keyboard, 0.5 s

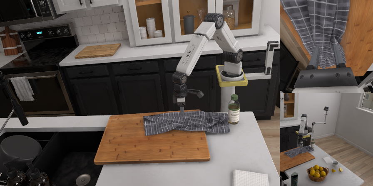R 112 707 1008, 0 100 0, -14 0 -99, 34. Camera 819, -8 49 87, 99 16 0

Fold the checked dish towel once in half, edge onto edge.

> d25 r1 s5 q2 z15
